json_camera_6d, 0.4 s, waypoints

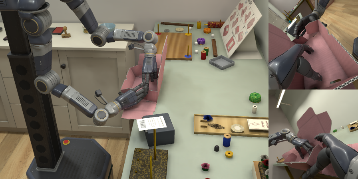R -5 -7 1718, 28 -42 86, 85 -31 -43, 96, tips 16 -29 113, 21 113 120, 4 116 120, -10 115 117, -27 107 100. L 67 -32 1833, 6 85 52, 13 -52 84, 89, tips 14 5 125, 24 -99 125, 6 -99 125, -10 -40 66, -22 -39 59. Base. Camera 978, -4 -84 -54
{"right": {"position": [-0.005, -0.007, 1.718], "rotation": [-0.447, -0.855, -0.264, 0.848, -0.312, -0.427], "gripper": 0.096, "thumb": [0.016, -0.029, 0.113], "index": [0.021, 0.113, 0.120], "middle": [0.004, 0.116, 0.120], "ring": [-0.010, 0.115, 0.117], "little": [-0.027, 0.107, 0.100]}, "left": {"position": [0.067, -0.032, 1.833], "rotation": [-0.989, -0.022, 0.144, 0.135, -0.521, 0.843], "gripper": 0.089, "thumb": [0.014, 0.005, 0.125], "index": [0.024, -0.099, 0.125], "middle": [0.006, -0.099, 0.125], "ring": [-0.010, -0.040, 0.066], "little": [-0.022, -0.039, 0.059]}, "base": [0.000, 0.000, 0.000]}

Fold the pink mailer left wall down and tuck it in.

{"right": {"position": [0.005, -0.006, 1.711], "rotation": [-0.437, -0.858, -0.271, 0.854, -0.300, -0.426], "gripper": 0.096, "thumb": [0.015, -0.019, 0.118], "index": [0.021, 0.107, 0.123], "middle": [0.004, 0.110, 0.123], "ring": [-0.013, 0.106, 0.122], "little": [-0.028, 0.104, 0.102]}, "left": {"position": [0.067, -0.022, 1.841], "rotation": [-0.990, -0.031, 0.138, 0.132, -0.539, 0.832], "gripper": 0.090, "thumb": [0.012, 0.003, 0.124], "index": [0.024, -0.099, 0.125], "middle": [0.005, -0.104, 0.126], "ring": [-0.010, -0.040, 0.066], "little": [-0.021, -0.039, 0.059]}, "base": [0.000, 0.000, 0.000]}
